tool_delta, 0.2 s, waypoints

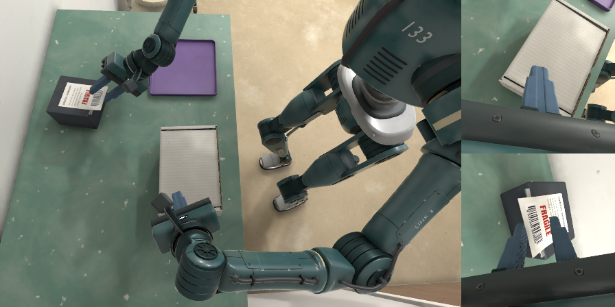R -294 647 415, -79 55 -25, -58 -81 7, 30. L -64 576 120, -26 72 64, 92 -1 39, 0. Base. Camera 744, 8 93 36, 100 -8 0

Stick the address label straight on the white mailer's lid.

R500500500500500500500 L500500500 B500500500
